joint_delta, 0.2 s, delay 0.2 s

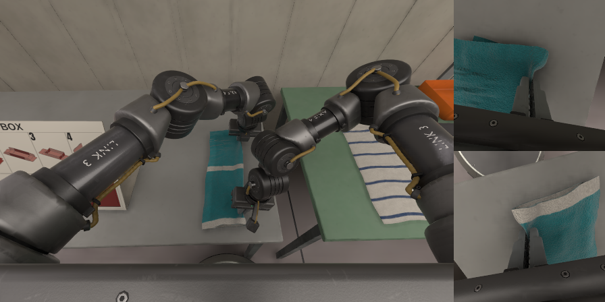R joints 84 10 -117 126 -57 -26 18, 323 -49 827, 0 22 -97, 0 97 22, 4. L joints 83 -21 -119 43 -65 -4 -22, 617 -54 828, 30 10 -95, 1 -99 -10, 4. Torso joints 755. Base. Head 0 55. Camera 122 1 1440, 57 0 -82, 0 -100 0

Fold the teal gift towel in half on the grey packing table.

R474560505512545473423496 L488481489463505511488496 B500500500
